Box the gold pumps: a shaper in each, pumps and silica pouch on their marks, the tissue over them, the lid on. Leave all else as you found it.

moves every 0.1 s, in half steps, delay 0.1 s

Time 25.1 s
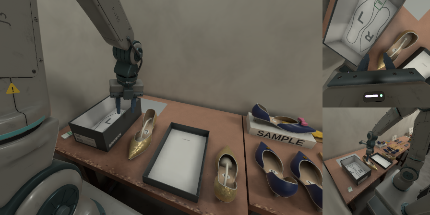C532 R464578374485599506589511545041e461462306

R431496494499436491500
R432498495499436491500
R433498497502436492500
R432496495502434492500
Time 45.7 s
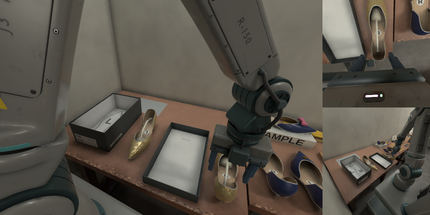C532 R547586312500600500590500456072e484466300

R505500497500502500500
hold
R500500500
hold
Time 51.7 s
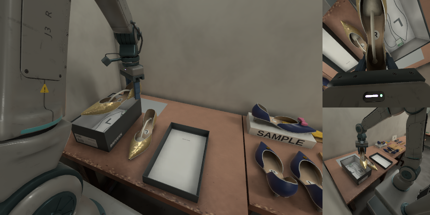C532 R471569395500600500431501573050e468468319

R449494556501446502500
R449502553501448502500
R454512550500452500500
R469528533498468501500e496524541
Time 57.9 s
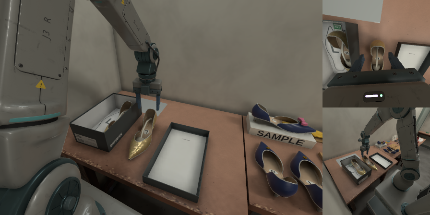C532 R489585392500600500598500478072e461472329

R504500499500510500500
hold
R500500500
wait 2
R500520500
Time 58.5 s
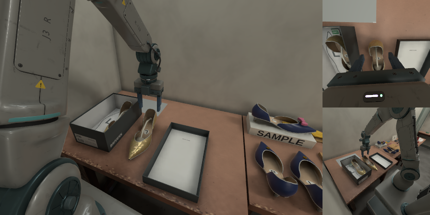C532 R490586392500600500596500471072e461473329

R501540502500498500500
R501554502
R500556500
R499556498
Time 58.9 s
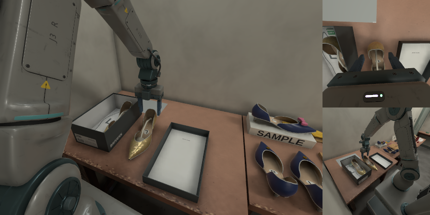C532 R490593392500600500596500472072e462475333

R500554500
R500542500
R499530498
R500516500
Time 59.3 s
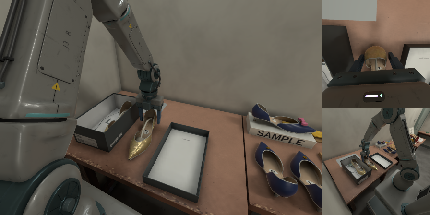C532 R490604392500600500596500472072e464480340

R500510500
hold
hold
R500500500500500500460
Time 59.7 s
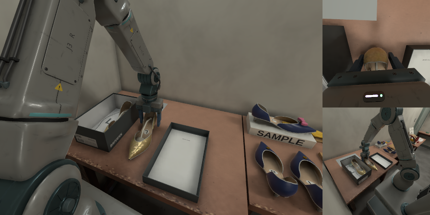C532 R490606392499600500596500472072e464481341

R500500500500500500460
R500500500500500500460
R500500500502500499490
R502500499500500500490
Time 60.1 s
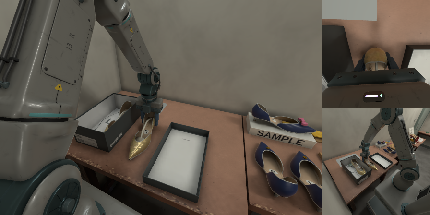C532 R490606392500600500596500472052e464481341

R502500499500500500490
R500500500500500500490
R500500500500500500490
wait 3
R500472500
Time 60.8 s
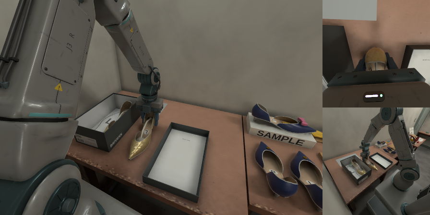C532 R490606392500600500596500472050e464481341

R500440500
R500410500
R498396501500498500500
R494394499499490498500
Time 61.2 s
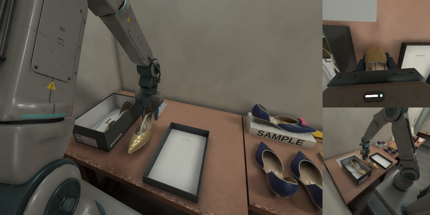C532 R490593392500600501596500472050e462474331

R487402494497480499500
R477428494498464501500
R468456492498452501500
R464480490500446500500
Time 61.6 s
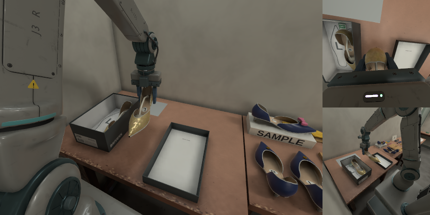C532 R486574391500600500600500491050e460468321

R462494490500446500500
R462500490498446501500
R464502490498446501500
R464502490498446501500
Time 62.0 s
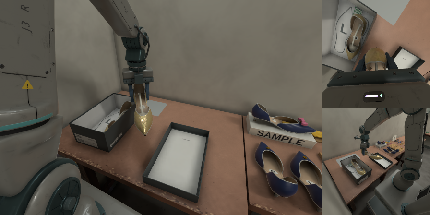C532 R479573389500600500596499527050e459467318

R464502490498446501500
R464502490498444501500
R464500490498444501500
R463500488500446500500
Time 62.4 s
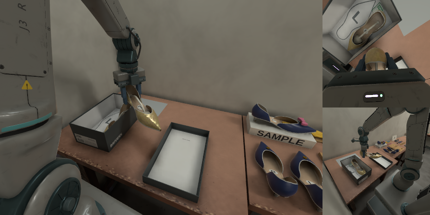C532 R471574387500600500574500567050e459466315

R463502488500446500500
R464502490500446500500
R464500490498446501500
R463500488500446500500
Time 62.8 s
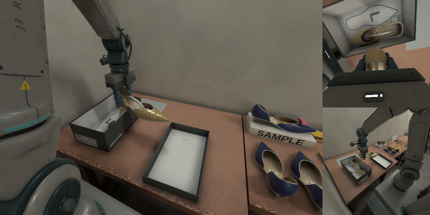C532 R464574385500600500546500589050e458465314

R464500490500444500500
R464502490500444500500
R464502490499446498500
R464502490499446498500
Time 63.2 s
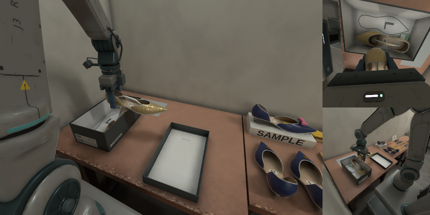C532 R456575383500600500507500600050e457464312

R463500491500446500500
R464502490500446500500
R464500490500446500500e488498493
R464500490500446500500e488498496
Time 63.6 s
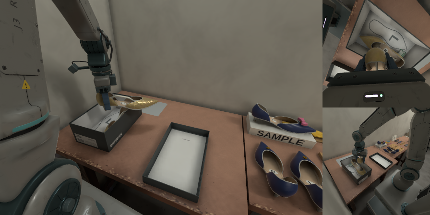C532 R447575381500600500462500592050e456464311

R464500490500446500500
R464502490500444500500
R463502488500444500500
R463500488503446501500
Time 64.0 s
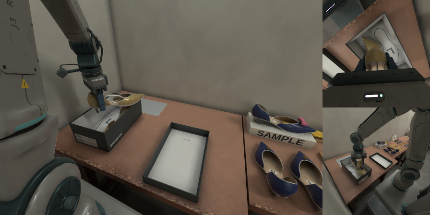C532 R440576379500600499428501569050e454464311

R464500490503448501500
R471500493500454500500
R477502494500464500500
R486500497500478500500
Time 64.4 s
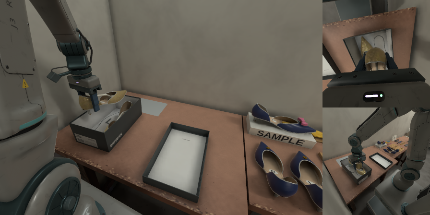C532 R433576377500600500408500539050e454464311

R495498496
R499498498500498500500
hold
hold
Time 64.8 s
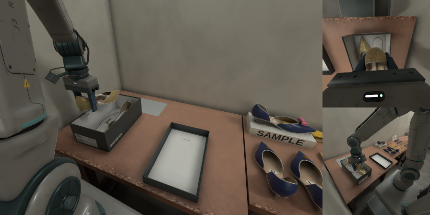C532 R431576376500600499405500532050e454464311

R501500502503500501500
hold
R500498500
R498500501
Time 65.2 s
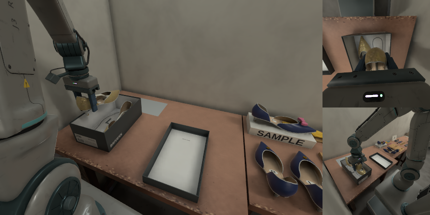C532 R431577376500600500405500532050e454464311

R498516504
R494536506
R496556505
R497564502
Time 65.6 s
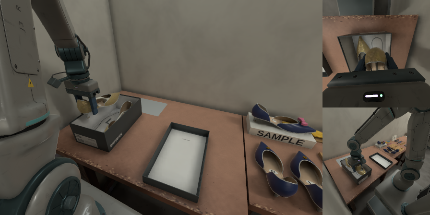C532 R430582377500600500405500532050e454465314

R500568500
R500566500
R500558500
R500550500
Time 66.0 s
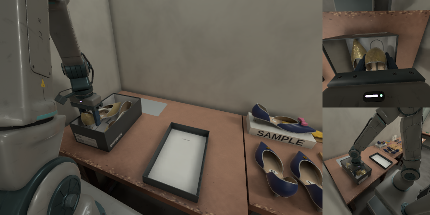C532 R430598377500600500405500532050e453471327

R502540499
R502530499
R500518500
R500512500500500500512
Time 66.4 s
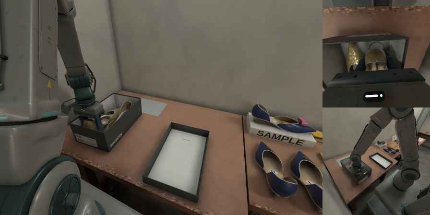C532 R430605377500600500405500532050e452474331

hold
R500502500
hold
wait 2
R500474500
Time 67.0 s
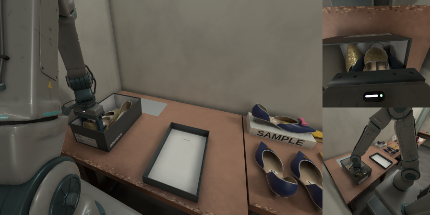C532 R430606377500600500405500533062e452474333

R500444500e500474457
R500414500
R500400500500502500500
R506400506500508500500
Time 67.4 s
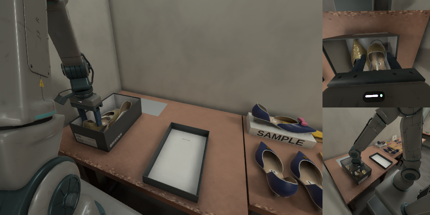C532 R430592377500600500405500533062e452470325

R512412511499518498500
R526448524499536498500
R539482534500554500500
R547500538500562500500
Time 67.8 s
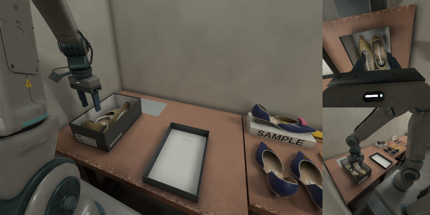C532 R435577382500600500417500555062e454465314

R549502537500564500462
R549500537500564500500
R547500538500562500500
R547500538499562498500
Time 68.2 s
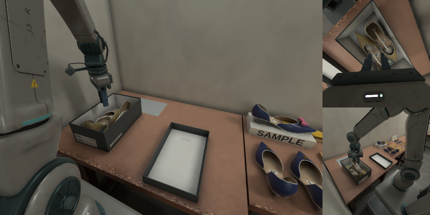C532 R444577389500600500446500584024e456466318

R547500538499564498500
R546500536500564500500
R546500536502562499500
R549500537502562499500
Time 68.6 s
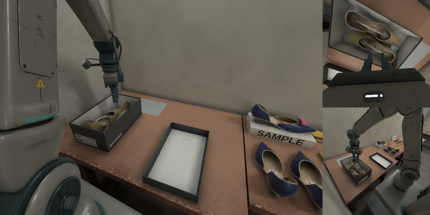C532 R456577398500600500495500600024e457470325

R547500538500564500500
R547500538500564500500
R547500538499562498500
R546500536499562498500e497520531
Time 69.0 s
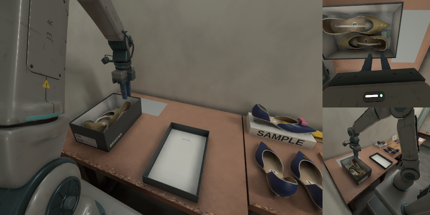C532 R465577405500600500536500593024e458472329

R547500538502564499500e497520531
R546500536502564499500e500522532
R547500538500562500500
R547500538500562500500
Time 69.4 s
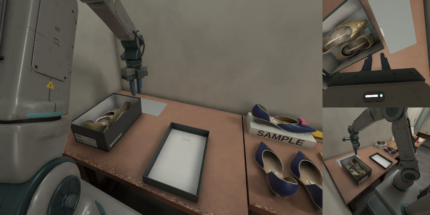C532 R476577414500600500578500563024e459478338

R547500538500564500500
R548500535500564500500
R549500537501562497500
R547500538501562497500
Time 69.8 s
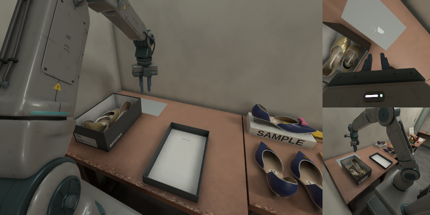C532 R486577422500600500598500521024e460484345

R546502536500564500500
R547512538500564500500
R545524535500560500500
R536548529502548499500
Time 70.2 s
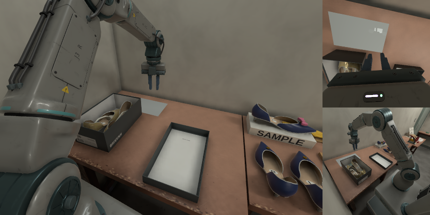C532 R496580430500600499597500475024e463493353

R528566520502534499500
R514568510500518500500
R505554504500506500500
R500532500
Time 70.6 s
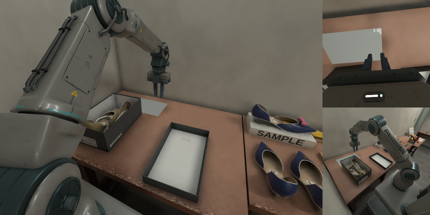C532 R499591432500600499592500460024e465500358

R500514500
hold
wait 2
R500500500500502500500
R500504500
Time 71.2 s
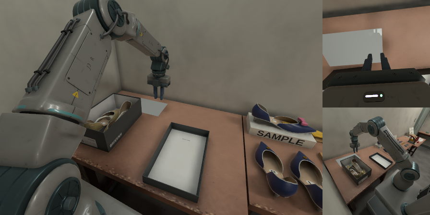C532 R499594432500600500592500460024e465501359

R502524499500500500500
R503546501500498500500
R503560501500498500500e499530520
R501562502500498500500
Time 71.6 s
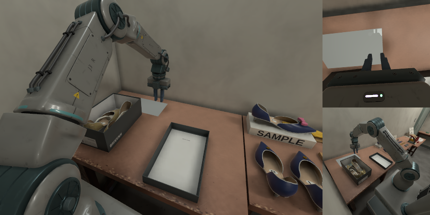C532 R500599433500600500592500460024e465504361

R500548500
R500532500
R500520500
R500514500
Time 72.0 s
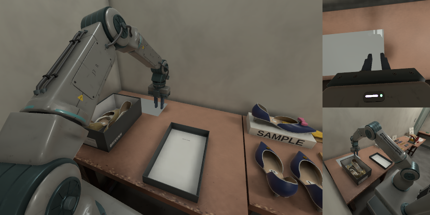C532 R500610433500600500592500461024e466509364

hold
R500510500500500500490
R500510500500500500490
R500510500500500500492
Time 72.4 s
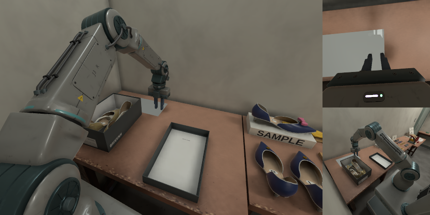C532 R500610433500600500592500461014e466509364

R502510499498500501493
R501510497498500501495
hold
R499510498
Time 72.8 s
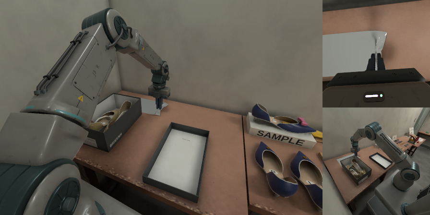C532 R500610433500600501592500461001e466509364

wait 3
R496484501
R492458503
R484430506500506500500
R479420505500514500500
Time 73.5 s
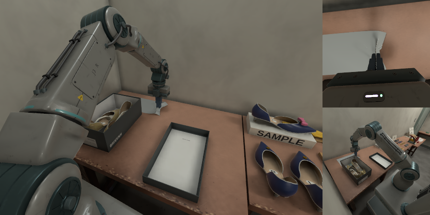C532 R499605433500600500592500460001e464505362

R469420504500528500500
R462424504499542498500
R459434503499550498500
R460446501500554500500
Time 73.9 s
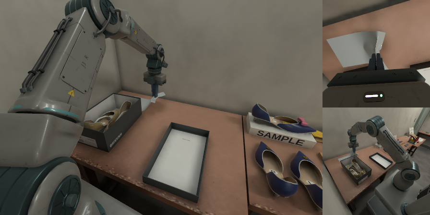C532 R492588434500600500580500440001e458499358

R461454500500554500500
R460452501500554500500
R459454503500554500500
R461454502500554500500
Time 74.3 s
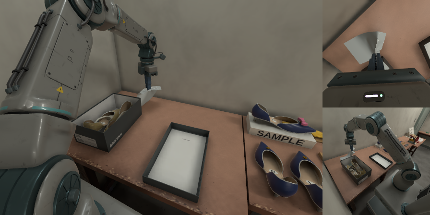C532 R484579434500600500554500416001e452496356

R460454501500554500500
R460454501500554500500e464492490
R461454500500554500500
R461454502500554500500
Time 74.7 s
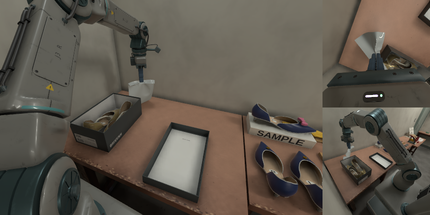C532 R474568434500600500513500401001e444493353

R461452502500554500500
R462454501500552500500
R467462501500544500500
R476470500500536500500
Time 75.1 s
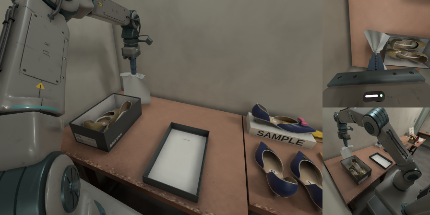C532 R466558435500600500475501403001e439492351

R486482500498522501500
R493492500
R498500501500502500500
R500500500
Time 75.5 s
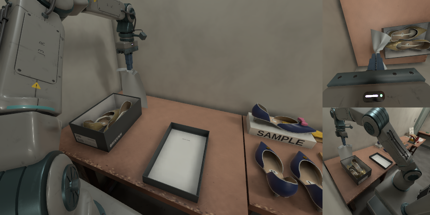C532 R463555435500600500462500408001e438492351

hold
hold
hold
hold
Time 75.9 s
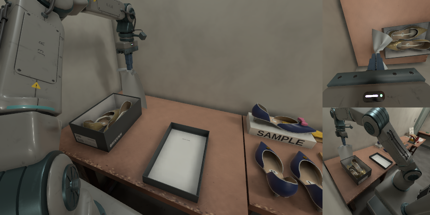C532 R463555435500600500462500408001e438491351

hold
hold
hold
hold
hold
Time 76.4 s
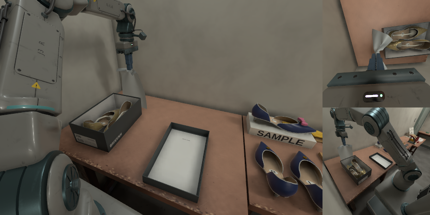C532 R463555435500600500462500408001e438491351

hold
R490514478
R480530453
R471540432
R469548422
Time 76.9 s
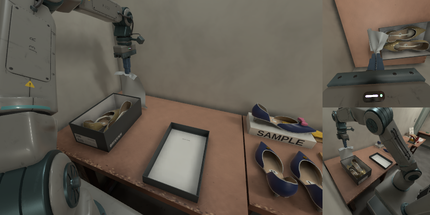C532 R460561426500600500462500408001e434486344

R469552417
R466548417e473466446
R468544420e477472448
R468540423
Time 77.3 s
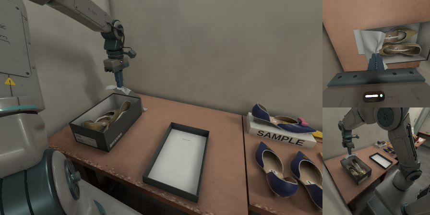C532 R453571409500600500462500408001e428478332

R469536425
R468532427
R469528429
R469526429
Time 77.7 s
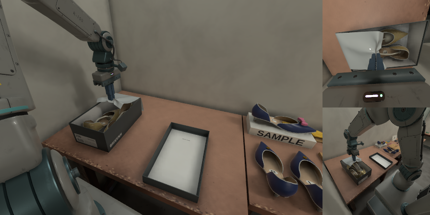C532 R446578394500600500462500408001e427473322

R473524434
R475522442
R480518453
R483516461
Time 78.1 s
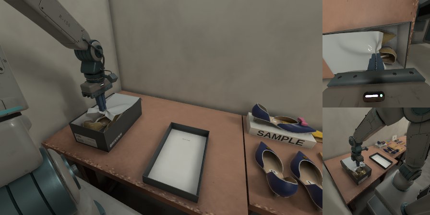C532 R441583381500600500462500408001e428469314

R484514465
R484514465
R484514465
R486512468500500500524
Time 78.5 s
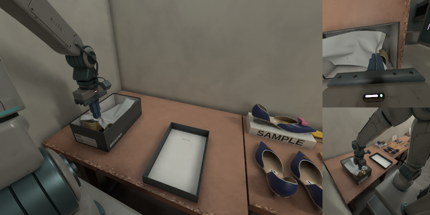C532 R437586374500600500462500408001e429468310

R492508481
hold
R500500500
hold
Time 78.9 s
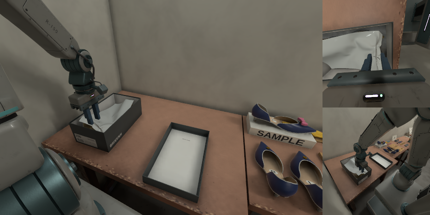C532 R436587372500600500462500408025e429467309

hold
hold
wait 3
R500472500
R507446500499500498500
